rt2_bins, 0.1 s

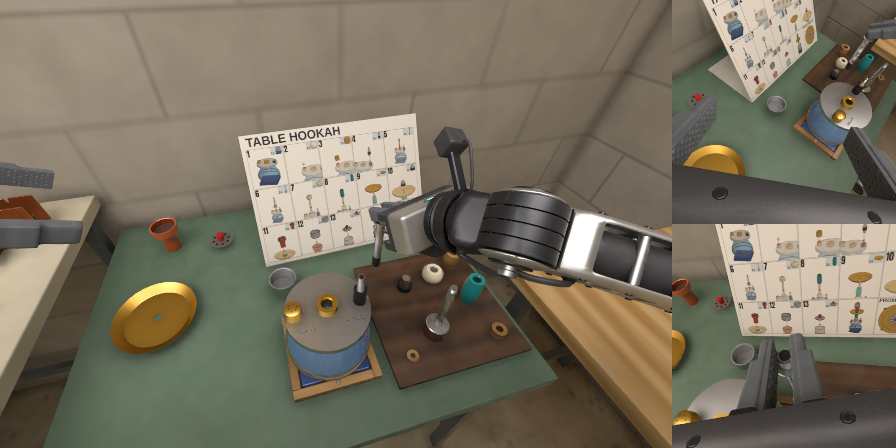R 462 -70 265, 73 44 -53, 52 -86 0, 13. L 361 290 365, 58 -58 -57, -71 -71 0, 110. Base. Head 0 43. Camera 123 0 557, 73 0 -68, 0 -100 0

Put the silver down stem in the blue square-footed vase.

0 117 140 131 128 128 137 255 128 128 128 128 128 128 0 128 128 128 128 128
